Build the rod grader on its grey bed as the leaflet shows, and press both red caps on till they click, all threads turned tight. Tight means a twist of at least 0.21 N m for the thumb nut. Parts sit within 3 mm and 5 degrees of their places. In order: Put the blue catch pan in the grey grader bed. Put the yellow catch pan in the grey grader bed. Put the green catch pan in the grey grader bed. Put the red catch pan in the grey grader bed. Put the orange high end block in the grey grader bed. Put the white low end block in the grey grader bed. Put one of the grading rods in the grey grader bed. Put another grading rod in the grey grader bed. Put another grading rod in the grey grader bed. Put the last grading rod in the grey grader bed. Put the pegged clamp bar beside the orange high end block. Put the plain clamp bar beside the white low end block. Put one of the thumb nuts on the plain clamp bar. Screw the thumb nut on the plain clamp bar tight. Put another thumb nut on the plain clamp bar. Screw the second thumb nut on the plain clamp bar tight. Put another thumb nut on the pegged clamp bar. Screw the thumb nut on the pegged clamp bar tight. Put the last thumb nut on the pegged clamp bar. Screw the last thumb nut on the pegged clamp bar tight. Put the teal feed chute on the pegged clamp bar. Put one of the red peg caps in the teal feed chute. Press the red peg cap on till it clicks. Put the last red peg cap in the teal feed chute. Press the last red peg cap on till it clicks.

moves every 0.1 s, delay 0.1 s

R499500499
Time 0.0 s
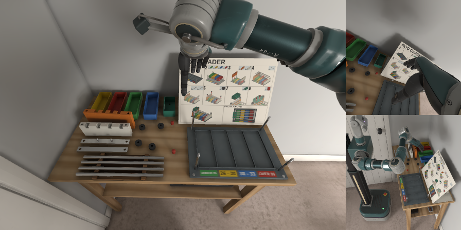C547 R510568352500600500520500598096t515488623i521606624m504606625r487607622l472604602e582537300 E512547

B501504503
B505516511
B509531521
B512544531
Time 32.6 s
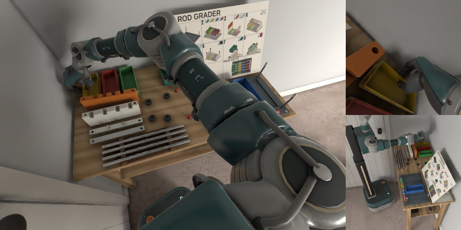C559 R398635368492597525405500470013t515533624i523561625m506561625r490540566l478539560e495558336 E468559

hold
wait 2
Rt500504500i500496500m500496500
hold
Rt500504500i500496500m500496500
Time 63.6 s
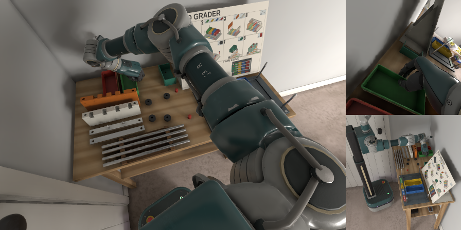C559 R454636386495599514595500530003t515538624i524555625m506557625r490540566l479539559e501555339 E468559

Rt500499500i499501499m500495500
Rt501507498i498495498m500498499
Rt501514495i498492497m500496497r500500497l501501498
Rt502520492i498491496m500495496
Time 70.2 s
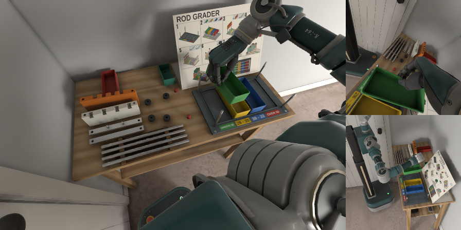C559 R540601349505599487405501470000t515540625i524552626m507554625r490543556l478542551e607561301 E468559

R498501499501503498500
R498504498503504496500
R498506498503505495500e501506497
R498508498503505496500
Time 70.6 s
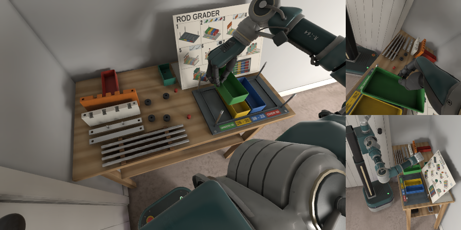C559 R539602349509599489404506474000t515540625i524552626m507554625r490543556l478542551e607561300 E468559

R498510499502504497500
R499519498501502498500
R499527498
R500530499
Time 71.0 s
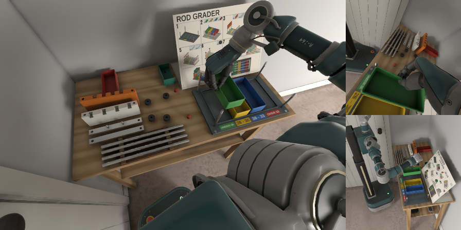C559 R539611349512599491403510479000t515540625i524552626m507554625r490543556l478542551e607562299 E468559

R500528499
R500520499
R500512499
R499505498
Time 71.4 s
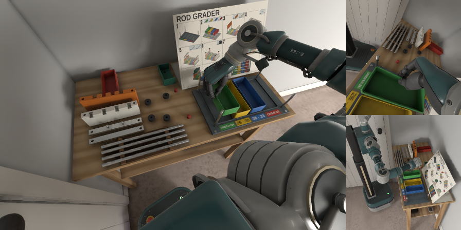C559 R539620349512599491403510479000t515540625i524552626m507554625r490543556l478542551e607562300 E468559

hold
hold
R500499499
hold
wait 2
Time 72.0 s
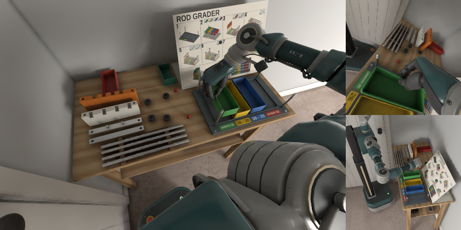C559 R539621349512599491403510479000t515540625i524552626m507554625r490543556l478542551e607562300 E468559

R500503499501500500500
R500507499502500499500e500496501
R499512499504500497500e499495502
R498515499505500495500e499495503
R499514499505500495500
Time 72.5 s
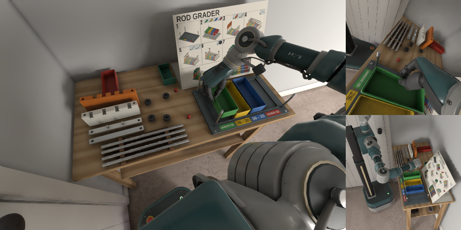C559 R539624349514599494403512479000t515540625i524552626m507554625r490543556l478542551e607561300 E468559

R499513499504500495500
R499512499
R500510499
R500506499
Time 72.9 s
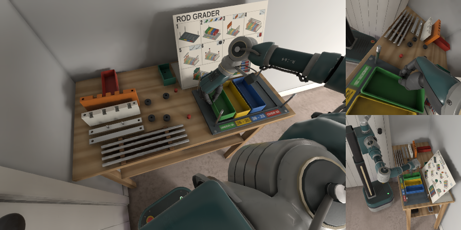C559 R539631350520598499404520480000t515540625i524552626m507554625r490543556l478542551e606559302 E468559

R499502497
R498499495t504518492m499491495
R497499495
R499500497498500502500
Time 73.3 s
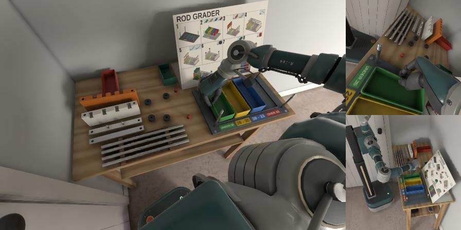C559 R539632349520598499404519480000t515540625i524552626m507554625r490543556l478542551e606559302 E468559

R501502500496500505500
R503502502496500506500
R503502502496500505500
R501501500498500503500
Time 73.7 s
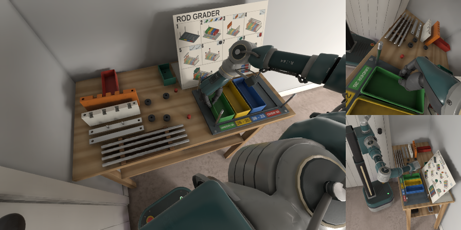C559 R539633349514599494403513479000t515539624i524552626m507553625r490543556l478542551e606559302 E468559

R500500499
hold
hold
hold
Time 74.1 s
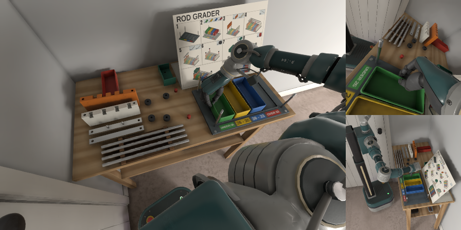C559 R539633349512599492403510479000t515539624i524552626m507553625r490543556l478542551e606559302 E468559

Rt502510497i499497499m499496498
Rt500499500i500499500m500499500
Ri500501500m500501500
Rt500499500i500502500m500502500
Rt500499500i500503500m500502500
Rt500498500i500503500m500503500
Rt500494500i500509500m500506500r500499502l501498502
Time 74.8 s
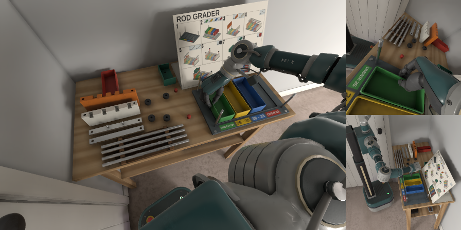C559 R539634349512599492403510479003t515537625i525554626m506556625r490543556l478542551e606559302 E468559

Rt500496500i499506500m500505500r500498506l500499503
Rr500499505l501498506
hold
Rr500500502l500500503
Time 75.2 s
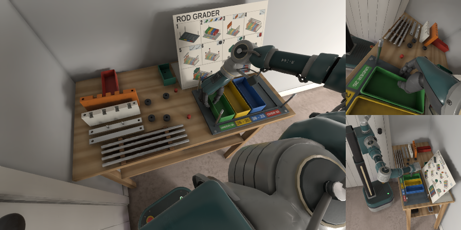C559 R539634349512599492403510479013t515533625i524561626m506561625r490541561l479540556e606559302 E468559

Rr500500502l500500502
Rr500500502l500500502
Rr500500502
Rr500500502
R500496499
R500491499r500499501
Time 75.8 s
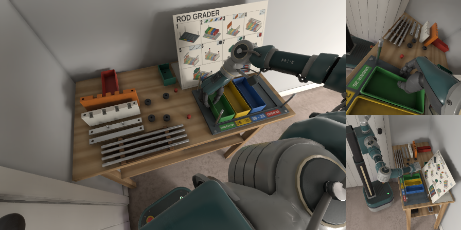C559 R539634349512599492403510479014t515532625i524561626m506561625r490541565l478539559e606559302 E468559

R500482499r500499501
R499471499
R499461499
R499454501
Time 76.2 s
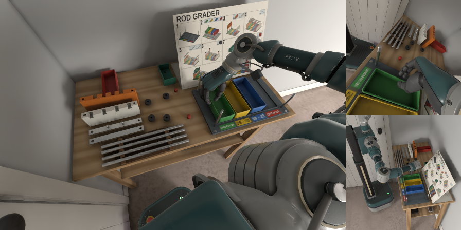C559 R539626350512599493403510479014t515532625i524561626m506561625r490540566l478539559e607559300 E468559

R499451502
R499450502
R500452497
R502455489
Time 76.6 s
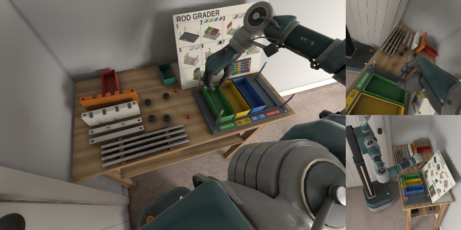C559 R539605351511599493403510479014t515532625i524561626m506561625r490540566l478539559e607559300 E468559

R505466480
R507483473e507513483
R506498476e506513484
R503506485
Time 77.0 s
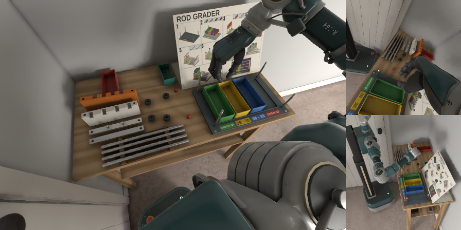C559 R541591343511599493403510479014t515532625i524561626m506561625r490540566l478539559e609562296 E468559

R501508493
hold
hold
hold
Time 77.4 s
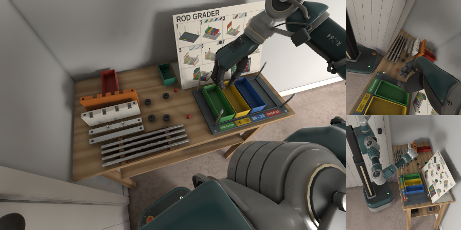C559 R542594340512599492403510479014t515532625i524561626m506561625r490540566l478539559e611564293 E468559

hold
hold
R499500499
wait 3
R498500500
R494500503
R485499508
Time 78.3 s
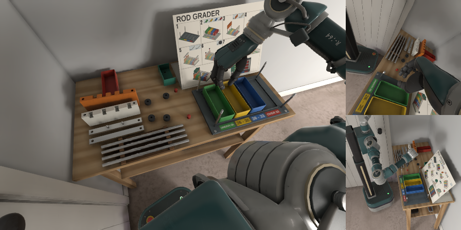C559 R541594340511599492403510479014t515532625i524561626m506561625r490540566l478539559e610563293 E468559

R475499513501500501500
R464500517502500502500
R455502520503501502500
R448503520503500503500
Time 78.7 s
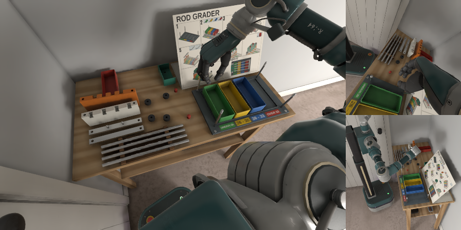C559 R529594347510599494403508479014t515532625i524561626m506561625r490540566l478539559e606558302 E468559

R443505519503500503500
R440507516503500503500
R439508512503500504500
R442508508503500504500e466484530
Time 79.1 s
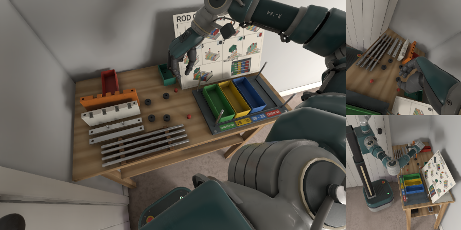C559 R504597355506600497402505479014t515532625i524561626m506561625r490540566l478539559e594550318 E468559

R448508504502500504500
R457507502502500504500
R468507499
R480504499
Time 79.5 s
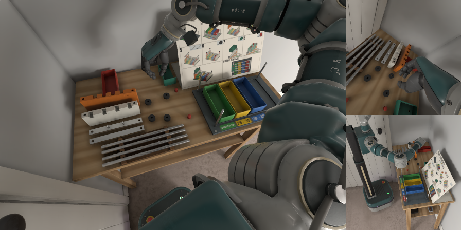C559 R483600357501600499402501479014t515532625i524561626m506561625r490540566l478539559e580545330 E468559

R491501498
R498500498501500501500
hold
hold
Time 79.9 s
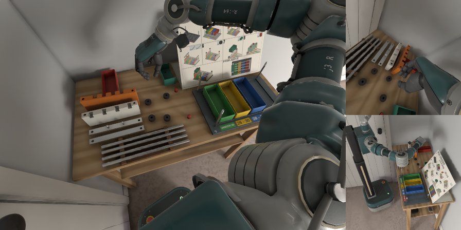C559 R480601357500600500402500479014t515532625i524561626m506561625r490540566l478539559e577545332 E468559

hold
B499499506
B496498521
B492497540
B489495554
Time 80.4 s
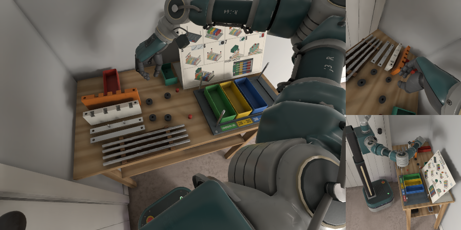C559 R480601357500600500402500479014t515532625i524561626m506561625r490540566l478539559e575545333 E468559

B488494561
B488495559
B490496551
B493497537
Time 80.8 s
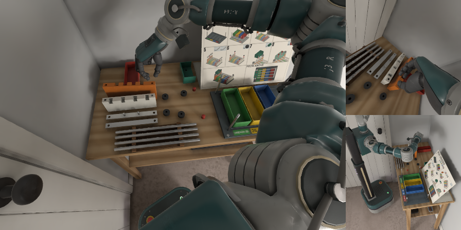C559 R480601357500600500402500479014t515532625i524561626m506561625r490540566l478539559e577545332 E468559

B497498519
hold
R500499499
hold
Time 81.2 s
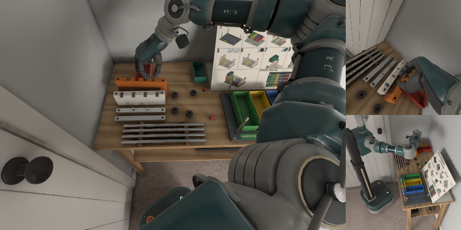C559 R480601357500600500402500479014t515532625i524561626m506561625r490540566l478539559e577545332 E468559

hold
hold
hold
R499498499501501500500
R498496501502503500500
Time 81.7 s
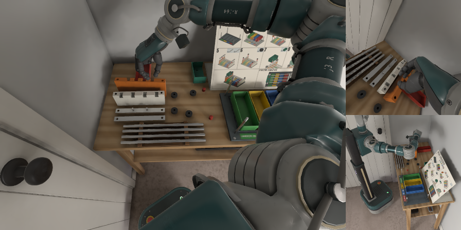C559 R480601357500600500402500479014t515532625i524561626m506561625r490540566l478539559e577545332 E468559

R493496508504505501500
R486499518505505501500
R479505528504505500500
R474510534503504500500
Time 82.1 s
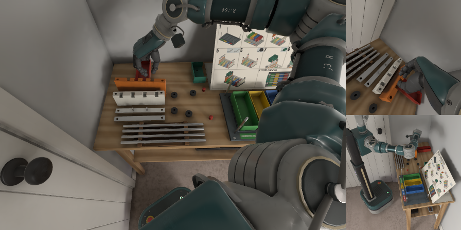C559 R476600362499600505401500485014t515532625i524561626m506561625r490540566l478539559e575544333 E468559

R473513537503503501500
R474516537503503501500
R475519535503503500500
R476523534503503500500
